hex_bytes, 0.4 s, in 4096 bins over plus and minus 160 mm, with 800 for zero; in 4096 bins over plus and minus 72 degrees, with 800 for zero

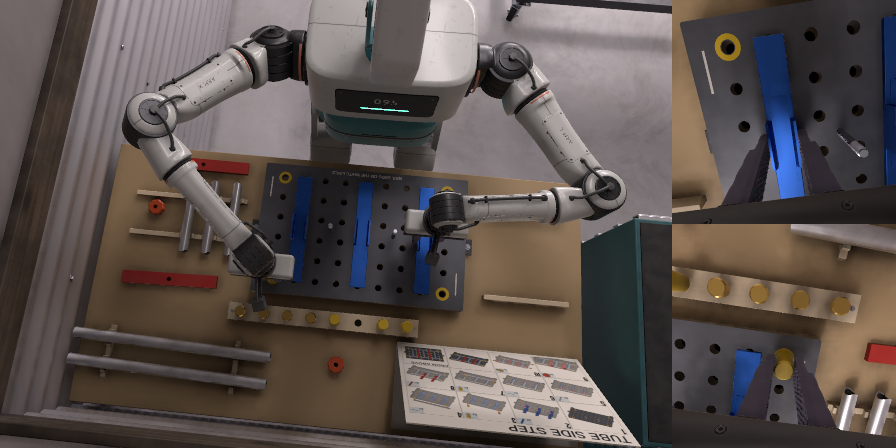R -157 1219 180, 0 100 0, -100 0 10, 24. L 205 1237 270, 0 100 1, -100 0 10, 36. Base. Camera 2110, -1 97 24, 100 1 0

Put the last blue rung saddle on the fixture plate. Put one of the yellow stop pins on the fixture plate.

7FF801847800800800FFF801800805801806800CC8800800800
